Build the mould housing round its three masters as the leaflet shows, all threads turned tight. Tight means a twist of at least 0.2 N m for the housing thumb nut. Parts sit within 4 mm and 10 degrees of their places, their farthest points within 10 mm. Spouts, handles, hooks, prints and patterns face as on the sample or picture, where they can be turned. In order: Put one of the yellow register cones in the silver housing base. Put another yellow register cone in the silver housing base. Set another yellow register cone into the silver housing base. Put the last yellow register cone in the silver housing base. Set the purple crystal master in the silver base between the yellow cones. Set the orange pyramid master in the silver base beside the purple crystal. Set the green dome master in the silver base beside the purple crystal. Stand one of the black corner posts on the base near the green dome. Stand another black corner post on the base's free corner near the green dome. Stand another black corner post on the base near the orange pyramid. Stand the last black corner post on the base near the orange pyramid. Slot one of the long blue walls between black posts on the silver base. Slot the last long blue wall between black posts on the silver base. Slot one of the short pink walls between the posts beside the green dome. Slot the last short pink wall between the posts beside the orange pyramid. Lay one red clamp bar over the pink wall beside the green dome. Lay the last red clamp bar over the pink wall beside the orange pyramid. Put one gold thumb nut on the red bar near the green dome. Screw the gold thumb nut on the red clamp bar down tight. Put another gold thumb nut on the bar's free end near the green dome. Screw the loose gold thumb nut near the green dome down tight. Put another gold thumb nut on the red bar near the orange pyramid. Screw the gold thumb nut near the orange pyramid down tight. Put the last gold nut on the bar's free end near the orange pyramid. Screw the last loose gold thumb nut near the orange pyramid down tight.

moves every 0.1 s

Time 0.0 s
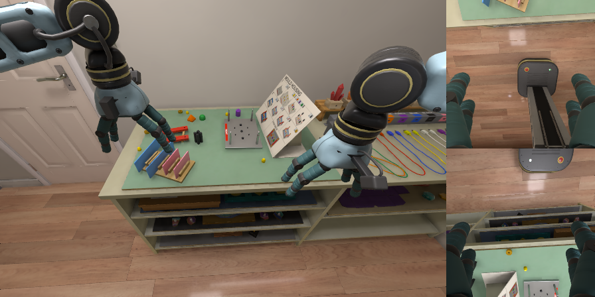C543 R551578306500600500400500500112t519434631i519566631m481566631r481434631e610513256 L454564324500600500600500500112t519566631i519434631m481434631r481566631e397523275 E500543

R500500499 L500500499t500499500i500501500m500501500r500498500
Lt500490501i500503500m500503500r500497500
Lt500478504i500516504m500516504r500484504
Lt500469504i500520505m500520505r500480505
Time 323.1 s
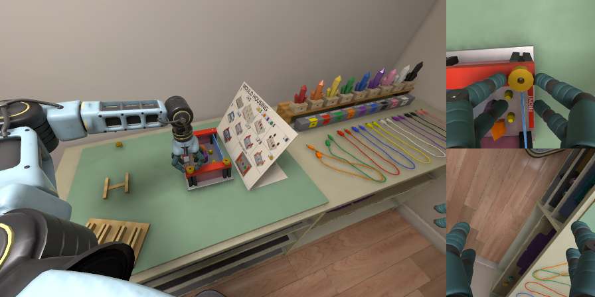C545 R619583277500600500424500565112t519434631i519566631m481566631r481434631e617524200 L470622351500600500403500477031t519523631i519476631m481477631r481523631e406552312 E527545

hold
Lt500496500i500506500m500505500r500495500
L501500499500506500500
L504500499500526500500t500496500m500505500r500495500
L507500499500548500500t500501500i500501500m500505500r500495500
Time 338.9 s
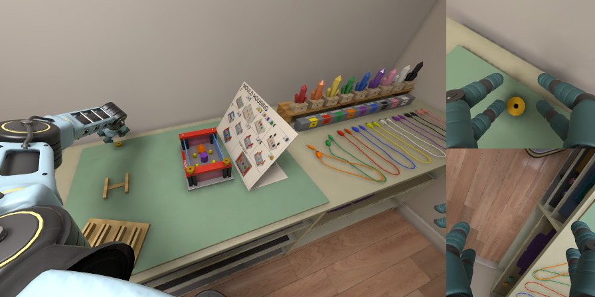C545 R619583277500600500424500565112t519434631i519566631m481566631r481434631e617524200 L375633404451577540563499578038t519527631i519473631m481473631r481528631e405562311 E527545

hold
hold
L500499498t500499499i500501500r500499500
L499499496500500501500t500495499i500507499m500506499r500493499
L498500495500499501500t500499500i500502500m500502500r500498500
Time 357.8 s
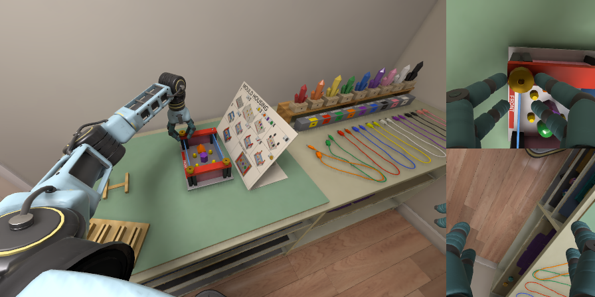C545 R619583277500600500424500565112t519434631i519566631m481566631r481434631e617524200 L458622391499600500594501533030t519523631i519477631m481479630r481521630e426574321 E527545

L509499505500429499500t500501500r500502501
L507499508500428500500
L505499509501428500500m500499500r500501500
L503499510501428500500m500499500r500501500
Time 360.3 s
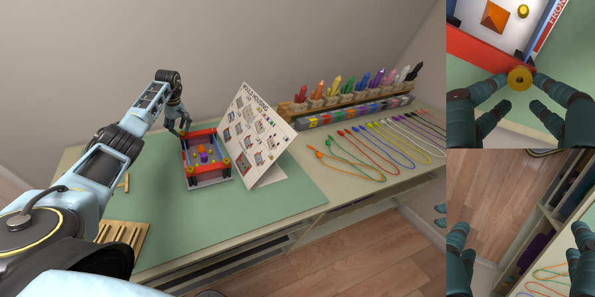C545 R619583277500600500424500565112t519434631i519566631m481566631r481434631e617524200 L453622399500600500428500431026t519520632i519478631m481481631r481519631e438575324 E527545

L511499502500569500500t500490496i500515494m500513495r500487495
L511499500500571500500t500490496i500517494m500513495r500487495
L511499498500571500500t500489497i500517494m500510497
L511499495500571500500m500505499e503501500
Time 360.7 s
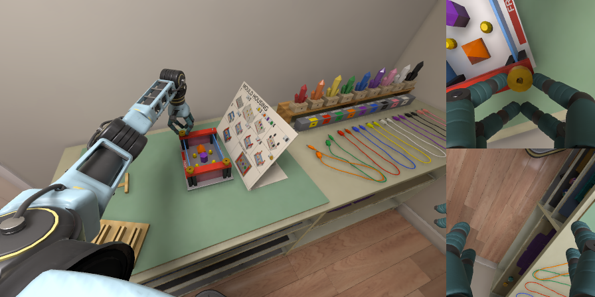C545 R619583277500600500424500565112t519434631i519566631m481566631r481434631e617524200 L457622400500600500402500518023t519519630i519480631m481493626r481507626e439572325 E527545

L510498492500571500500r500498500e499505497
L508498490500571500500
L506499489500571500500t500490497i500515495m500501500r500499500
L504499487500571500500t500491497i500513496m500499500r500499500
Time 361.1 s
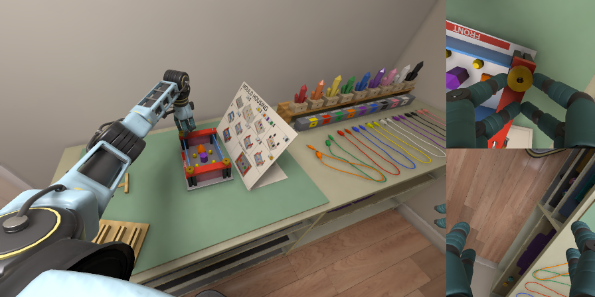C545 R619583277500600500424500565112t519434631i519566631m481566631r481434631e617524200 L460622398500600500442499581023t519519631i519480631m481494627r481507627e437574324 E527545

L501499486500571500500t500493498i500512497m500498501r500501501
L498499486499571500500i500511497m500497501r500502501
L496499487499571500500t500493498i500510497r500503501
L493499488499571500500t500494498i500509497m500497501
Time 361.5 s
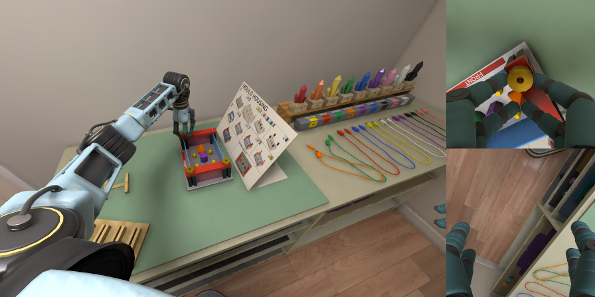C545 R619583277500600500424500565112t519434631i519566631m481566631r481434631e617524200 L461622393500600500536500593024t519519631i519480631m481491628r481509628e431575323 E527545

L491499490500571500500r500503500
L489499492500570500500
L488499494500570500500t500492498i500511497m500501500r500499500
L487499496500571500500t500490497i500514496m500504498r500496499
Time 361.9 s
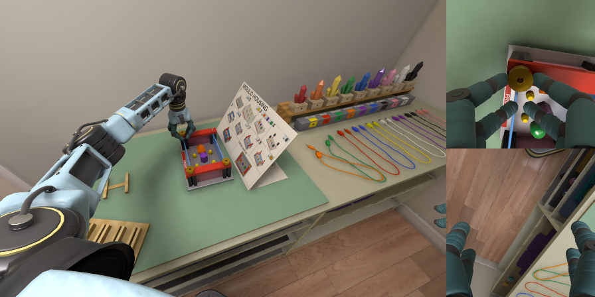C545 R619583277500600500424500565112t519434631i519566631m481566631r481434631e617524200 L458622391500600500595500532024t519520631i519480631m481489629r481511628e425574321 E527545

L487499499500571500500t500489496i500516494m500506497r500494498
L487498502500571500500i500515495m500504498
L488498505500571501500t500491497i500513495m500501499r500499499
L490498507500571501500i500512496m500499501e505497503
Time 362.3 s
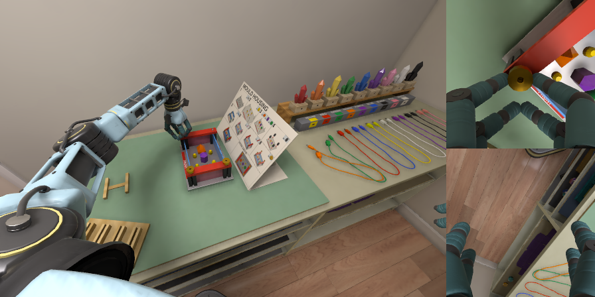C545 R619583277500600500424500565112t519434631i519566631m481566631r481434631e617524200 L454622391500600500585500448023t519519631i519480631m481493627r481507627e423571321 E527545

L492498508500571500500t500492498r500501501
L494499510500571500500
L497499510500567500500
L499498507500546500500
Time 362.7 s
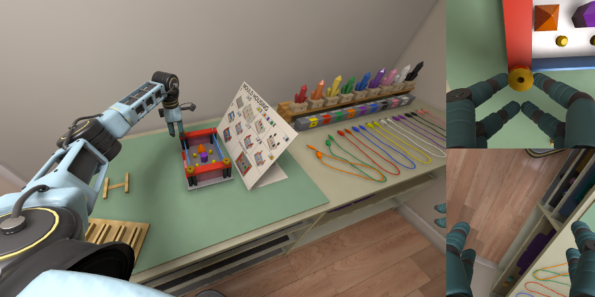C545 R619583277500600500424500565112t519434631i519566631m481566631r481434631e617524200 L451622394500600500515500401024t519520631i519480631m481492628r481508628e426570322 E527545

L500498503500523500500i500511496m500499500r500501500
Lt500493498i500510497m500498500r500502500
Li500509497m500497501r500503501
L500499498501500500500i500508497
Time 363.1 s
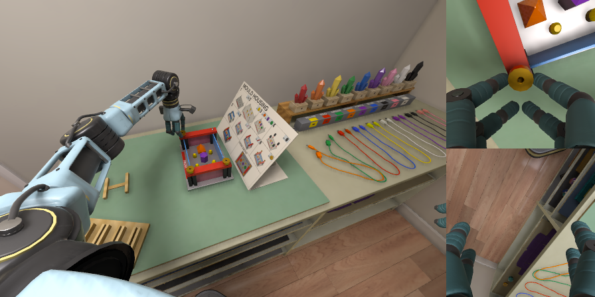C545 R619583277500600500424500565112t519434631i519566631m481566631r481434631e617524200 L451622395500600500495500400024t519520631i519480631m481490628r481510628e427569323 E527545

Lt500495498i500506498m500496501r500503501
Lr500503501
Lt499496499i500505498m500496501r500504501
Lt499495499i500507498m500499500r500501500
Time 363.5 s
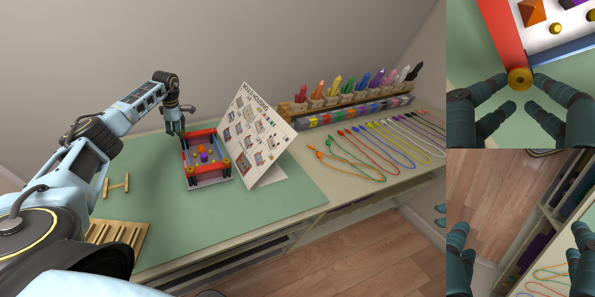C545 R619583277500600500424500565112t519434631i519566631m481566631r481434631e617524200 L451622395500600500495500400025t519520631i519479631m481487629r481513629e426569322 E527545

Li500508498
L500498499t500495499m500501500
hold
L501498499
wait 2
L500498498500499500500t500497499i500504499
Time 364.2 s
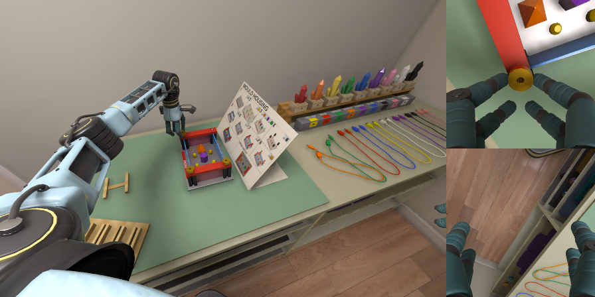C545 R619583277500600500424500565112t519434631i519566631m481566631r481434631e617524200 L451622395500600500495500400025t518520631i519480631m481487629r481513629e427569323 E527545

L500498497500495500500t500499500i500500499
L501498494500475500500t500502500i500498500m500498500r500502500
L502499491500454499500t500504500i500496500m500496500r500504500
L503499489500438499500i500497500m500496500
